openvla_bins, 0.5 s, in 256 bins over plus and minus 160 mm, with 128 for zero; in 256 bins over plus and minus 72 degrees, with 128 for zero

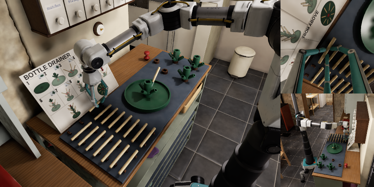R -210 44 951, 1 72 69, 87 34 -36, 19, tips 0 -12 199, 15 9 200, -16 8 201. Camera 723, 0 -75 -66

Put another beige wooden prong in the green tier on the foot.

172 76 144 155 88 95 6 128 128 128 128 128 128 128 128 128
